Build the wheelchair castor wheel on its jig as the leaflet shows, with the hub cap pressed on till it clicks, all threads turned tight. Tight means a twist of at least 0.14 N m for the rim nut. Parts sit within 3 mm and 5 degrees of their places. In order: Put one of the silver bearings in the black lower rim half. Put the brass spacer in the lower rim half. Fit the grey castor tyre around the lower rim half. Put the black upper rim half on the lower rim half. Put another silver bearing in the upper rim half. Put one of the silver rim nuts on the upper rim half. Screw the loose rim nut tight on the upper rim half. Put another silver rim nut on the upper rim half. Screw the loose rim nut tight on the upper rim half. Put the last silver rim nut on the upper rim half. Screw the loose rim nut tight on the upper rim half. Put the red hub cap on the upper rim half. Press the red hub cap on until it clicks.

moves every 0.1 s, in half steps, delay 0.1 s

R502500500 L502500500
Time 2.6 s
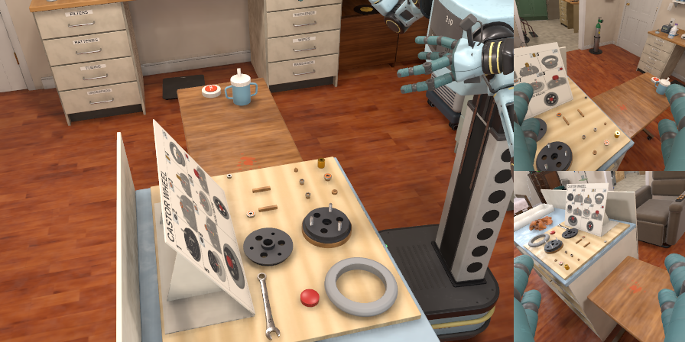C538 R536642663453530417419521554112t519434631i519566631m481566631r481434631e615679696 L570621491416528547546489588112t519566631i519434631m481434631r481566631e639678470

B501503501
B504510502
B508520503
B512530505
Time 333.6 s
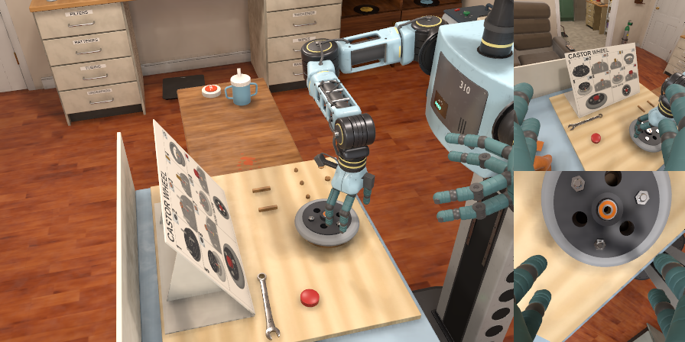C538 R538701470501600502563498578091t518447631i519555632m481555632r481445632e528644545 L562621400412528538536489593112t519566631i519434631m481434631r481566631e633678386

R482498469518594497500t500513500i500489500m500488500r500512500e514498445
R482500469518596497500t500505500i500488500m500488500r500512500
R482500471518596499500t500505500i500490500m500494500r500505500
R482498469516596499500i500495500m500495500r500505500
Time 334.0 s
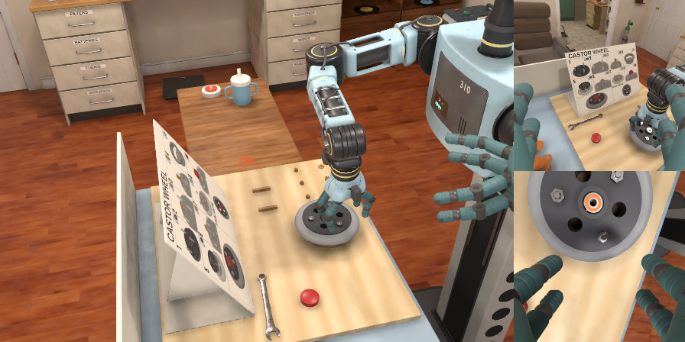C538 R535701464508599512596489527065t518461631i519541631m481540631r481460631e531643533 L562621400412528538536489593112t519566631i519434631m481434631r481566631e633678386

R482498469516598499500t500501500i500499500m500499500r500501500
R482500471518598497500t500506499i500491499m500489499r500511499
R482500471518598497500t500501500i500499500m500499500r500501500
R480500471518596499500t500507499i500489499m500490499r500510499e525496452
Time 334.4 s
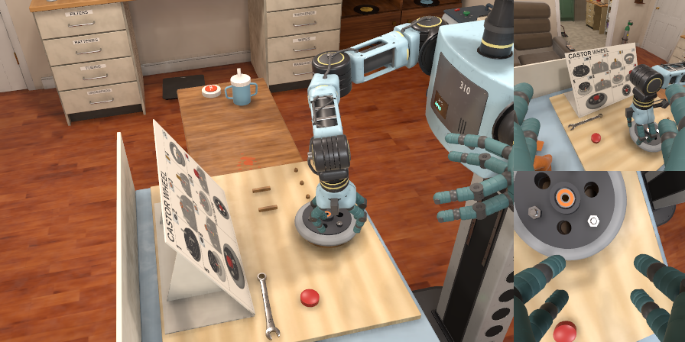C538 R532700459516597515596488476057t518464631i519537631m481536631r481463631e534644527 L562621400412528538536489593112t519566631i519434631m481434631r481566631e633678386

R482500471516596499500t500498500i500502500m500502500r500498500
R480498471516596499500
R482498471516598497500
R482498471514598497500
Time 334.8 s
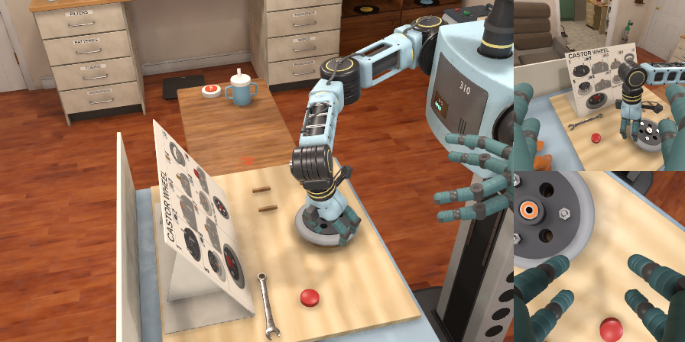C538 R528701454526595514566492426052t519465631i519534631m481533631r481466631e538644519 L562621400412528538536489593112t519566631i519434631m481434631r481566631e633678386

R482500471510596495500
R482500473503596492500
R482500475495596490500e480512535
R482500477489598491500e462514559
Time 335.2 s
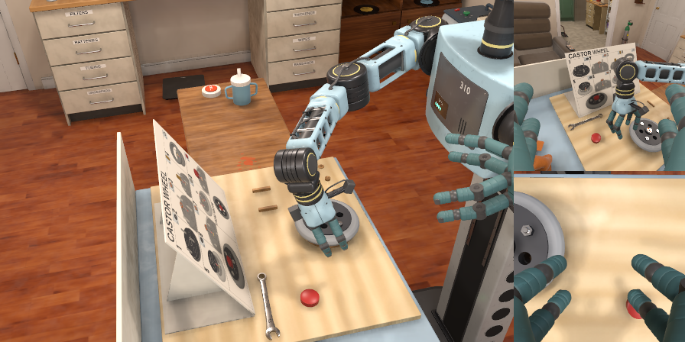C538 R525701447536593499507497400056t519464631i519536631m481535631r481464631e540646517 L562621400412528538536489593112t519566631i519434631m481434631r481566631e633678386

R482498477485598491500
R484498475483598489500
R486498475483598489500
R488498473483598489500
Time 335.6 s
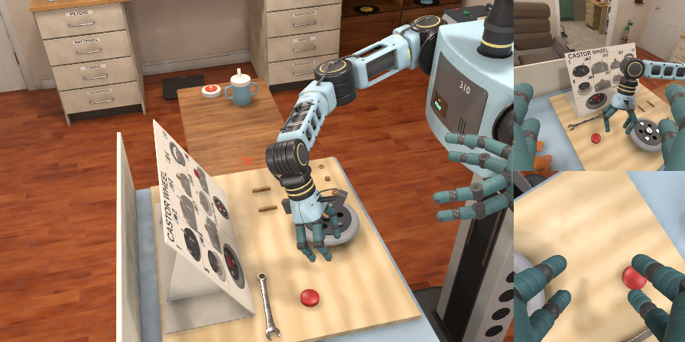C538 R521701442533591475456491410056t519464631i519536631m481535631r481464631e535648526 L562621400412528538536489592112t519566631i519434631m481434631r481566631e633678386

R488498473483598489500
R488498473483596489500e486510553
R488498473483596491500e489502539
R488498473483596491500e492496526
